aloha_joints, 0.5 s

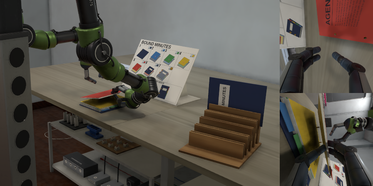R joints 18 4 59 52 -72 -111, 484 -119 66, 32 95 -3, 1 3 100, 0, tips 0 -7 144, 12 8 145, -12 8 146. L joints -21 13 80 0 -103 3, 568 39 104, 48 -16 -86, -82 27 -50, 29, tips 0 24 145, 12 -23 147, -12 -23 147. Torso joints 713. Base. Camera -968 -1007 565, 85 44 -28, 47 -88 2
[-0.362, 0.234, 1.403, 0.008, -1.804, 0.048, 0.23, 0.000, 0.024, 0.145, 0.012, -0.023, 0.147, -0.012, -0.023, 0.147, 0.314, 0.062, 1.038, 0.902, -1.255, -1.931, 0.00, 0.000, -0.007, 0.144, 0.012, 0.008, 0.145, -0.012, 0.008, 0.146, 0.713, 0.000, 0.000, 0.000]

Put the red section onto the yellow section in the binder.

[-0.363, 0.234, 1.403, 0.008, -1.804, 0.049, 0.23, 0.000, 0.024, 0.145, 0.012, -0.022, 0.146, -0.012, -0.022, 0.146, 0.319, 0.083, 0.982, 0.912, -1.239, -1.964, 0.00, 0.000, 0.015, 0.132, 0.012, -0.019, 0.128, -0.012, -0.018, 0.130, 0.713, 0.000, 0.000, 0.000]
